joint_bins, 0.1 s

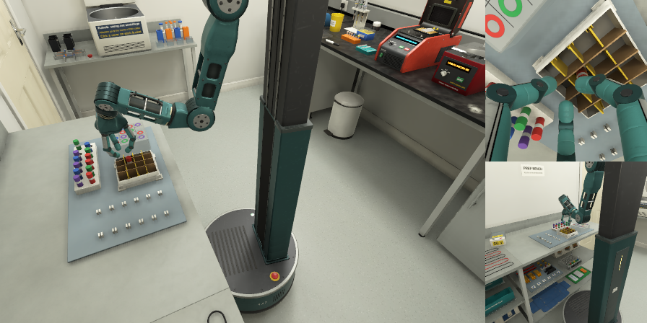R joints -2 10 109 -36 -97 -128, 455 -52 98, 0 0 -100, -47 88 0, 25, tips 0 -21 153, 18 10 153, -18 11 153. Torso joints 775. Base. Camera 238 793 705, -19 -73 -65, -97 25 0

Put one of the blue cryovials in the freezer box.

135 141 108 127 131 136 45 128 128 128 128 128 128 128 128 128 128 128 128 128
